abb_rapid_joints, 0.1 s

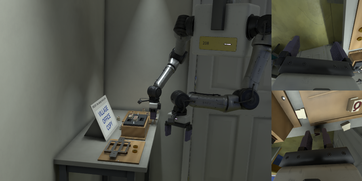R joints -59 27 12 103 33 -49 54, -6 -452 42, 0 0 -100, -87 -49 0, 32. L joints 21 -1 -42 80 14 -96 41, 449 -2 138, 0 0 -100, 0 -100 0, 94. Torso joints 596. Base. Camera 1644 666 612, -78 -60 -19, -62 79 3
T_ROB_R: MoveAbsJ [-59.2,27.0,12.3,103.3,33.2,-48.5,54.5], vmax, fine, tool0;
T_ROB_R: g_MoveTo 32.0;
T_ROB_L: MoveAbsJ [21.5,-0.7,-41.8,79.7,13.8,-96.2,41.5], vmax, fine, tool0;
T_ROB_L: g_MoveTo 94.0;
Set_torso [595.9];
Set_base [0.0,0.0,0.0];

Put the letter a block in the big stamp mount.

T_ROB_R: MoveAbsJ [-57.4,26.9,11.1,100.3,33.3,-47.2,53.4], vmax, fine, tool0;
